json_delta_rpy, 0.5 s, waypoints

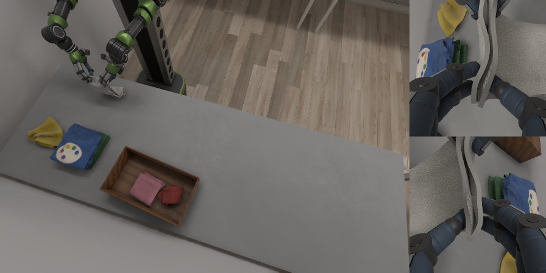R 448 -46 963, 61 53 -59, 69 1 72, 3, tips 0 -13 148, 12 7 148, -12 8 148. L 449 47 963, 61 -53 -59, -70 0 -72, 3, tips 0 13 147, 12 -6 148, -12 -8 148. Base. Camera 894 734 1835, -33 -9 -94, -28 96 1

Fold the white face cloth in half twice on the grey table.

{"right": {"position": {"x": 20.6, "y": -0.3, "z": -17.7}, "rotation": {"roll": 0.1, "pitch": 1.5, "yaw": 0.0}, "grip": 0.00, "thumb": {"thumb_x": 0.0, "thumb_y": 12.1, "thumb_z": -4.9}, "index": {"index_x": 0.0, "index_y": -9.0, "index_z": -3.8}, "middle": {"middle_x": 0.0, "middle_y": -8.6, "middle_z": -3.6}}, "left": {"position": {"x": 20.9, "y": -0.1, "z": -17.7}, "rotation": {"roll": 0.0, "pitch": 1.3, "yaw": 0.0}, "grip": 0.00, "thumb": {"thumb_x": 0.0, "thumb_y": -10.9, "thumb_z": -4.1}, "index": {"index_x": 0.0, "index_y": 7.0, "index_z": -2.7}, "middle": {"middle_x": 0.0, "middle_y": 7.4, "middle_z": -2.6}}, "base": {"forward": -0.2, "left": 0.0, "turn_left": 0.0}}
